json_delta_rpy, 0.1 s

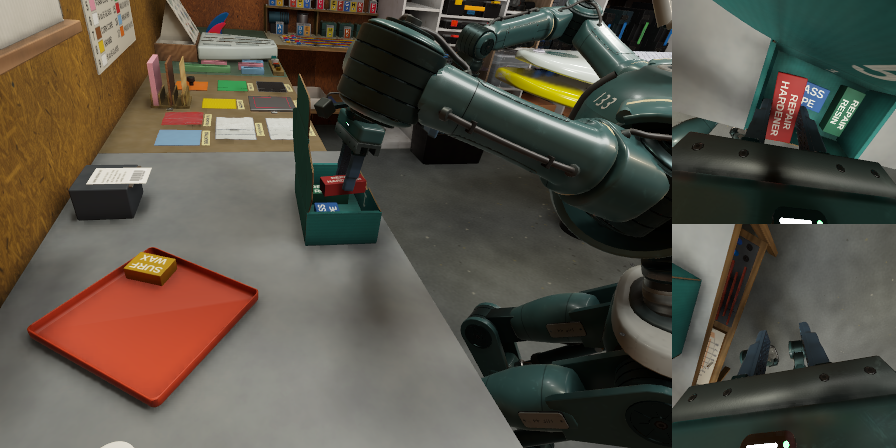R 436 -157 150, 17 3 -98, 0 -100 -3, 40. L 469 185 122, 9 15 -99, 82 -57 -1, 33. Base. Camera 101 758 460, 46 -70 -54, -80 -59 9

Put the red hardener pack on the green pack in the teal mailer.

{"left": {"position": {"x": 21.1, "y": -17.1, "z": -1.2}, "rotation": {"roll": 0.0, "pitch": 0.0, "yaw": -1.6}, "grip": 0.27}}
